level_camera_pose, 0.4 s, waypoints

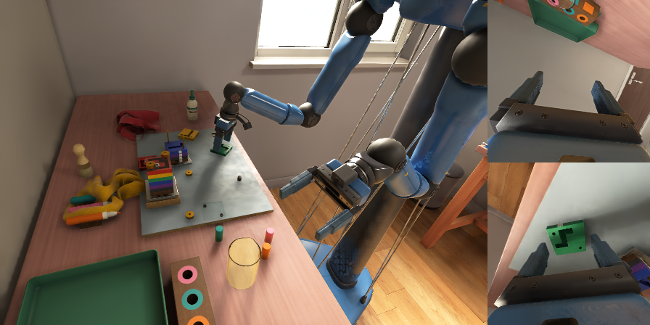R -33 578 920, -15 99 6, -39 0 -92, 82. L 146 360 355, -81 31 -49, 55 13 -83, 94. Base. Camera 626, 6 59 81, 100 -9 0
R492645480485599506461500408082 L536590339419531451555513417094 B500500500

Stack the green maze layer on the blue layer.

R492649480 L537590339
